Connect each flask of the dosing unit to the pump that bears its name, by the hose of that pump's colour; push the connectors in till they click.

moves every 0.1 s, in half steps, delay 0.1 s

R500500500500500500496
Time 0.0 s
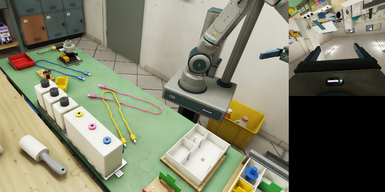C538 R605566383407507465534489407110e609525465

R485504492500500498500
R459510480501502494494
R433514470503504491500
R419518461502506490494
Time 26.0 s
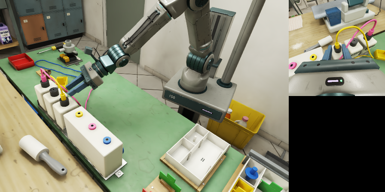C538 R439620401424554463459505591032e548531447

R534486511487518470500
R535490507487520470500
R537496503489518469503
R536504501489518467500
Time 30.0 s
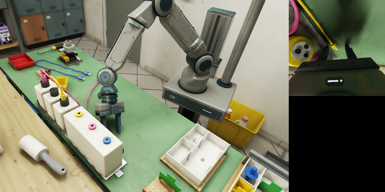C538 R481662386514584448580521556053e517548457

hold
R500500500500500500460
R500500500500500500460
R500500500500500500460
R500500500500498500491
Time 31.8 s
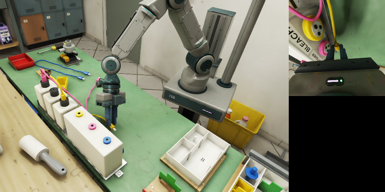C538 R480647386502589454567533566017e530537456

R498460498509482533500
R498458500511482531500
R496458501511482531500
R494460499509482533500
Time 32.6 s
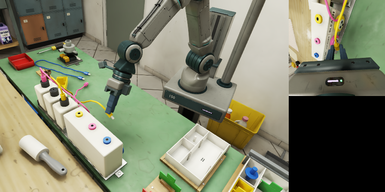C538 R478629385470588462526546585017e550528456

R488462500509482531500
R486464500509482533500
R484464500509484533500
R482466501509484531500
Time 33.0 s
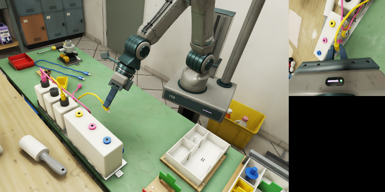C538 R474621385455581463504544590017e557526456

R478468501509482531500
R474472500509482533500
R469476498509482533500
R467480499509484531500
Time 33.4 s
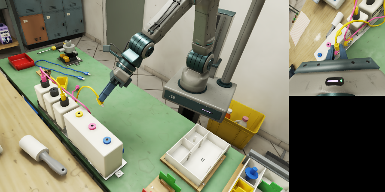C538 R469615385442571460481536592017e561525455

R465482499509484531500
R467484497509482531500
R467486493509482533500
R464492491509482533500
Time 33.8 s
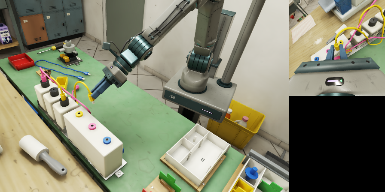C538 R462612384432559456463523590016e564527447

R465496485509484531500
R465506485508486527500
R471516484505488521500
R480526489504492514500e494530446
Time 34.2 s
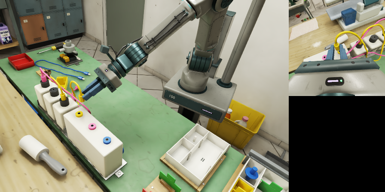C538 R455613381427548451449509586016e564532435

R489532494
R495526497
R498518500
R498508502
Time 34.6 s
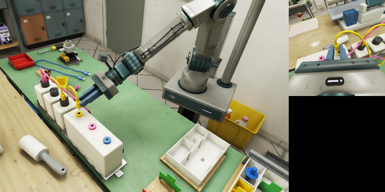C538 R453618380426546451448507585016e563536428

R500504500
R500502500
hold
hold
R498504500
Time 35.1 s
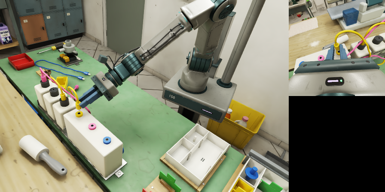C538 R453618380426546451448508585016e563537428

R496510501
R496514501
R498516500
R500518500
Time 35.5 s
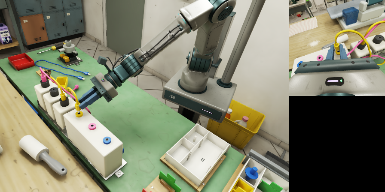C538 R452621380426546451448508585016e562538426

R500520500
R500526500
R502536500
R502546498
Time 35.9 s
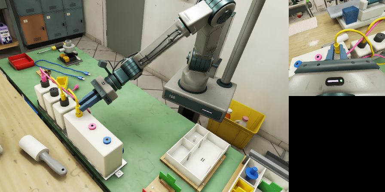C538 R452624381426545450448508585016e561541422

R502552498
R502554498
hold
R499526496
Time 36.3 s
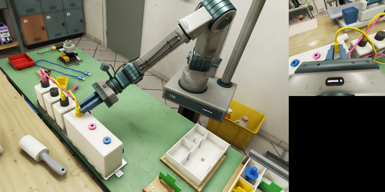C538 R453627381424542450448508585016e561543419

R488494490503500493495
R489478492501500496493
R488482490
hold
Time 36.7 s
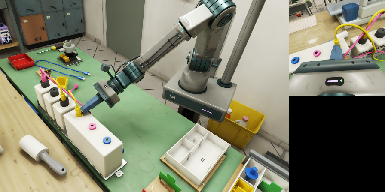C538 R454626382426546451448507585000e561540423

R488500490
R498502498500500500500
hold
hold
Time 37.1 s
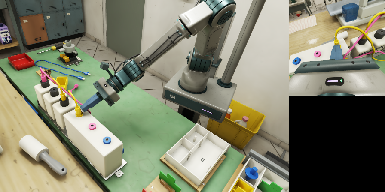C538 R454626382426547451449507585000e562540423

hold
hold
R496500499500500500524
R495496497
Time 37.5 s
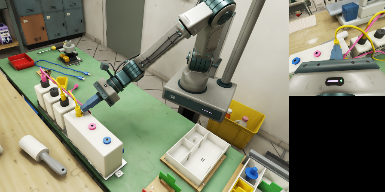C538 R454626382426547452449507585010e562540423

R489480494
R485464492
R485468492
R487484492
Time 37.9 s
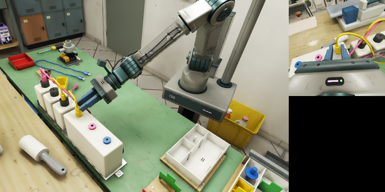C538 R451620380426547451449507585024e561538427

R493496495
R498498498
hold
R500500500500500500489
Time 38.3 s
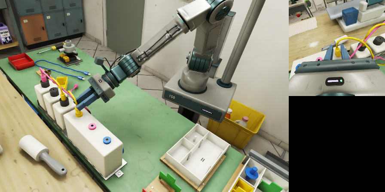C538 R450620379426547451449507585024e560538427

hold
hold
hold
hold
hold
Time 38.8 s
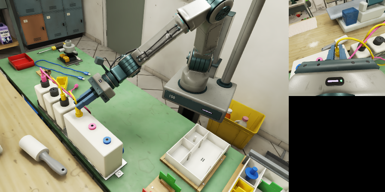C538 R450620379426547451449507585013e560538427

R500508500
R500518500
R500532500
R500546500
R502556498
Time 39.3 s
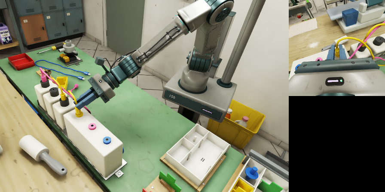C538 R450620380425544450448508585013e560540424

R504562497
R504558497
hold
R502548498
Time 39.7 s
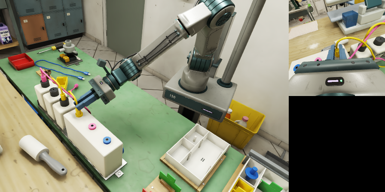C538 R450621380424540450448508585013e560541422

R502528498
R502512498
R502498498
R502492498
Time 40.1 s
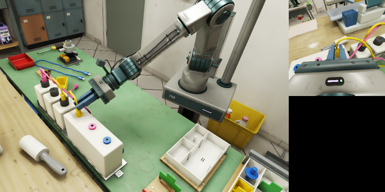C538 R450621380425545451448507585013e560539425

R500490500
hold
hold
hold
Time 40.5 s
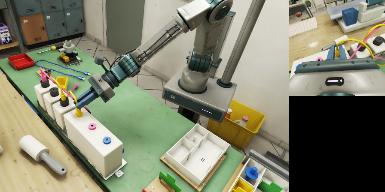C538 R450620379426547452449507585013e560538427

R500498500500500500519
R504494501
R520482513
R538468527502498500500
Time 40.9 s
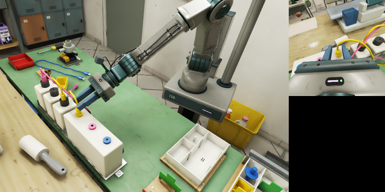C538 R452618380426547452449507585032e561536429

R546458538512492496500
R541460542519486491500
R524472539519486491500e497464589
R506484529514490496500
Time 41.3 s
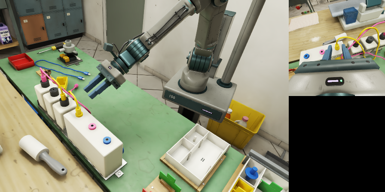C538 R460610389433555451442501581032e564526448

R501494520512492496500
R499494522510494497500
R500492526508494497500e490494540
R501494522510492497500
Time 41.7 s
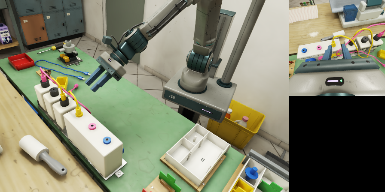C538 R460609393437561452438497578032e562524457

R493496523512492496500
R484500529513490494500
R484506529515490494500
R484508531515490494500
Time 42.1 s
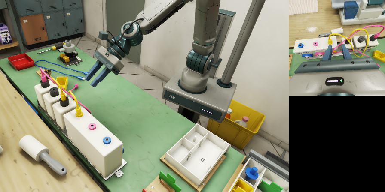C538 R458608399442567454432492573032e561525458

R478508540519486493500
R467510553525482490503
R462514560528480488500
R461516562528480488500e457516480
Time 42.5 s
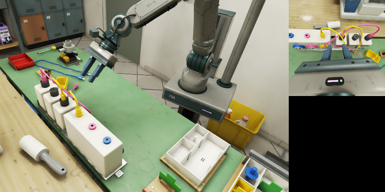C538 R452611409453578459423486562035e556527454

R461516562530480487500e451520481
R461516564530478487500
R462518560528478488500
R462522560528480488500
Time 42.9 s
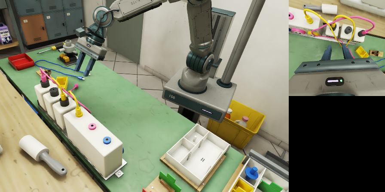C538 R444614423467590471412482545035e545532450

R464528560530480487500
R464532558530478487500
R466536556529478490500e445546468
R468540555529478490500e447554457
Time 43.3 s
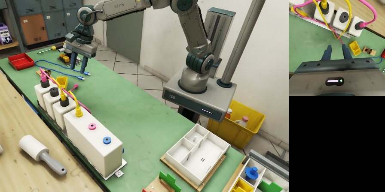C538 R436620436479597488405483526035e533540444

R471546549528478488500e449562453
R473550549530480487500e449566453
R475554546530480487500e453570454
R478556542528478488500e457576456
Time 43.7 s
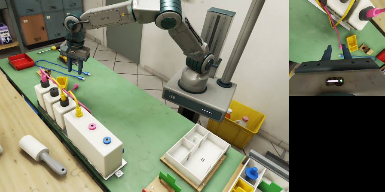C538 R430631446489599507401488507035e522554434

R480560539529478490500e461578457
R483560535529480490500e466574465
R486554530525482490500e471568470
R488548528519486493500e474558478
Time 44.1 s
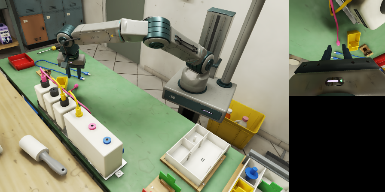C538 R426643454495597525401497490035e514571426

R489540522514490496500
R492532517
R496520511
R499510504500500500500
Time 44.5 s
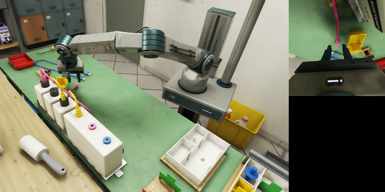C538 R424650458495595531401500485035e512577425

R500504500
hold
hold
R500502502500500500495
R498518514500502500500
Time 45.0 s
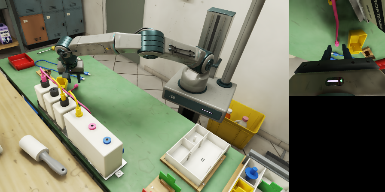C538 R424650458495595531401500485035e511577425

R496536529500504500500
R496544527500504500500
R499540518500504500500
R499532506
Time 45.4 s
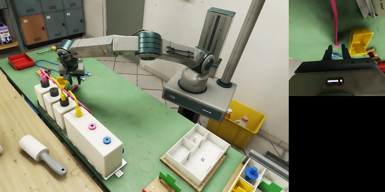C538 R423658463496595531401500488030e508581426

R498524502500500500497
R500512500500500500497
hold
hold
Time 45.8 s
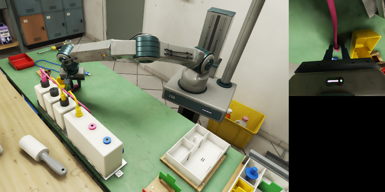C538 R423662464497595531401500488027e508583426

R500500500500500500473
hold
hold
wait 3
R503472493498500500500
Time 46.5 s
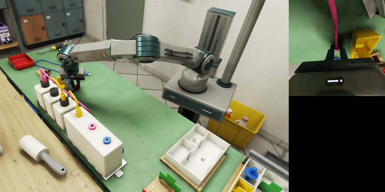C538 R423662464497595531401500488017e508583426

R508444487496502501500
R511422480490506503500
R513412476481510505500
R517406467475512506500e530426524
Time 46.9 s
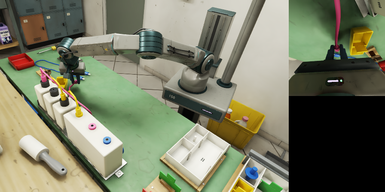C538 R425649460496596526400498491017e512573427

R524406460473514506500
R530412445471516506500
R535422434470516504500
R541434425470514504500
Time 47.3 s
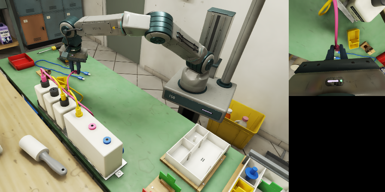C538 R430630450493600506400492504017e521558430

R546446416471514506500
R549460410471516506500
R551472406469516507500
R551478406469516507500
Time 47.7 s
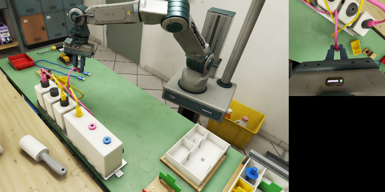C538 R440620432487598485402490517017e536547429

R553478405471514506500
R552480403471514506500
R552482403469514507500
R550482404469514507500
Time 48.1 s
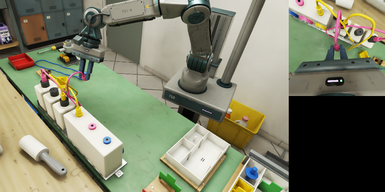C538 R452615411479592466405490531017e551539430

R548482404471516506500
R544484402471516506500
R540488399469514507500
R531492398469514507500
